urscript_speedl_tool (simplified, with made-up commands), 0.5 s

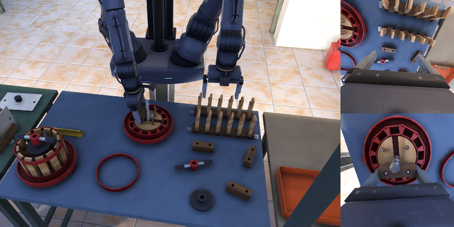R -122 836 852, 17 99 -2, -15 1 -99, 87. L 192 684 792, 0 100 0, 100 0 -5, 110. Base. Camera 931, 0 70 71, 100 0 0

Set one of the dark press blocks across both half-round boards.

right: speedl(in_tool([-0.008, 0.000, 0.041, 0.00, 0.00, 0.00]), a=5)
right: rq_move(75)
left: speedl(in_tool([0.000, 0.000, 0.000, 0.00, 0.00, 0.00]), a=5)
left: rq_move(0)
set_base([0.000, 0.000, 0.000])
